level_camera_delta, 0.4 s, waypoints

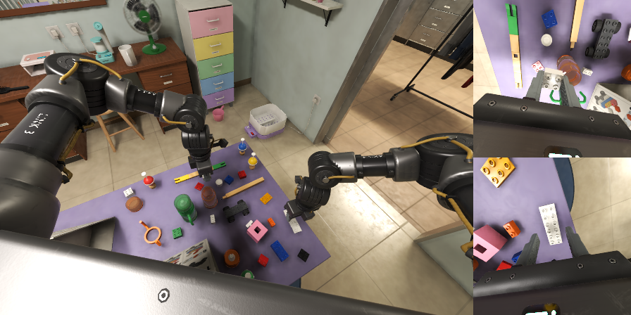R 225 694 247, 0 100 0, 95 0 31, 50. L -117 600 374, 0 100 0, 30 0 -95, 31. Base. Camera 749, 0 80 60, 100 0 0

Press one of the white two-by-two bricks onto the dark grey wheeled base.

R500499500 L572520454500493500469 B500500500
